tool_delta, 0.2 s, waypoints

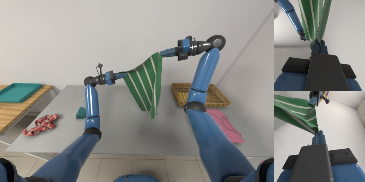R 143 184 506, -92 29 28, -38 -83 -40, 2. L -79 321 522, 96 -12 24, -24 3 97, 6. Base. Head 0 42. Camera 1600, 0 67 74, 100 0 0

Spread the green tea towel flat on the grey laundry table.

R497467514504500493498 L477525483494521487494 B500500500 E500501
